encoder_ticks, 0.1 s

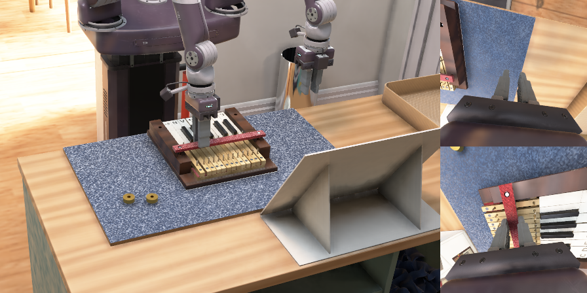R joints -20 31 36 87 -11 18 -60, 464 -56 951, 16 -1 -99, -99 0 -16, 21. L joints 18 12 43 95 0 30 -18, 394 296 1008, 0 0 -100, 0 100 0, 21. Torso joints 810. Base. Camera 1899 -732 1919, -76 39 -53, 42 91 6
1822,2400,2452,3043,1925,2252,1366,21,2250,2188,2539,3124,2048,2391,1843,21,810,0,0,2048

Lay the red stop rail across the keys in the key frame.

1822,2411,2455,3036,1921,2245,1371,0,2250,2188,2539,3124,2048,2391,1843,21,810,0,0,2048
